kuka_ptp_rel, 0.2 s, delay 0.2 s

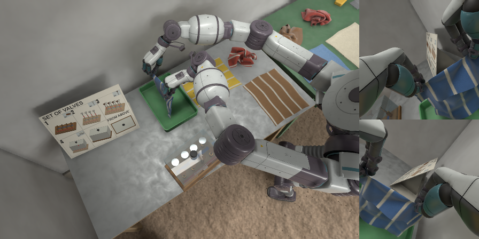R joints 129 31 -80 54 112 -57 -34, 1026 -149 217, 14 19 -97, 61 75 24, 0, tips 21 47 153, 26 66 155, 6 62 155. L joints 146 7 -109 81 58 -101 111, 902 -41 221, 29 26 -92, -68 -62 -39, 0, tips 20 -49 154, 31 -64 156, 6 -62 154. Torso joints 291. Base. Camera 611 533 1268, 17 -39 -91, -96 -27 -6

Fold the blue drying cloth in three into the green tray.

R: PTP_REL {A1 0.12, A2 1.07, A3 0.37, A4 1.22, A5 0.04, A6 -0.56, A7 -0.03}
L: PTP_REL {A1 0.22, A2 -0.59, A3 0.58, A4 0.08, A5 0.47, A6 -1.22, A7 0.45}
